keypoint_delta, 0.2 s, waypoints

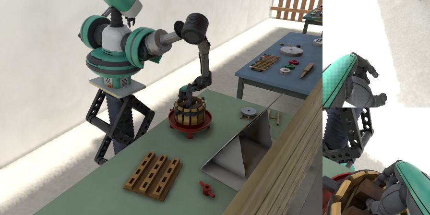R 102 783 1335, -11 99 3, -67 -9 73, 17, tips 16 25 124, 15 68 125, 7 45 63, -10 42 56, -22 42 51. L -239 541 2094, 0 100 -1, -42 -1 -91, 22, tips 15 -21 124, 15 -73 125, 7 -43 74, -10 -40 66, -21 -39 59. Base. Camera 1695, -2 52 86, 100 3 0

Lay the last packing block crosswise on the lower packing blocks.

R500509500491498512512501489t501513497i502488497m500500500r500500500l500500500 L500500500498500497502500505t500500500i500501500m500500500r500500500l500500500 B500500500
